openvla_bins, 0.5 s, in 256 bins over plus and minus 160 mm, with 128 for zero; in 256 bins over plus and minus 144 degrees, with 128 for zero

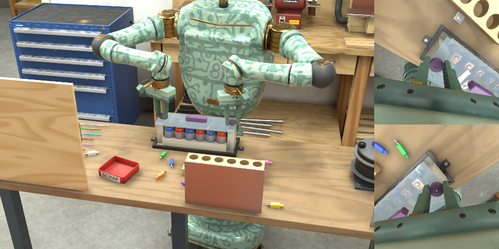R -96 -37 1720, 1 87 49, -77 -30 56, 25. L 166 -12 1667, 1 88 48, -99 9 -13, 27. Base. Camera 917, -1 -87 -49

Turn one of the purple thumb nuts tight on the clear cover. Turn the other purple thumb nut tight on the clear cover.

128 128 128 129 177 155 1 128 128 128 129 177 155 1 128 128 128
